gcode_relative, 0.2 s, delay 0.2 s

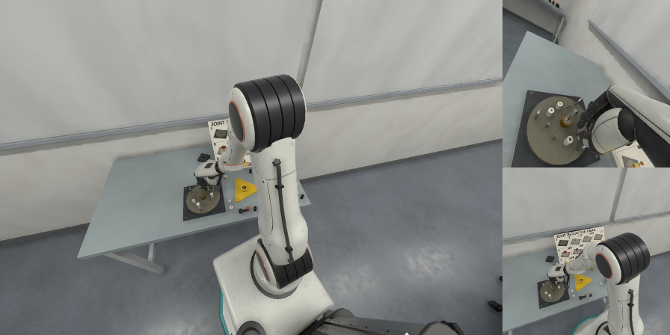R 536 93 65, 5 5 -100, 77 64 7, 3, tips 21 55 176, 34 78 178, 9 80 178, -14 61 80, -31 59 72. Camera 9 121 804, 56 -30 -77, -47 -88 0

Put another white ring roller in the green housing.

G91 G1 X0.0 Y0.0 Z0.0 A0.0 B0.0 C0.0 S0.0
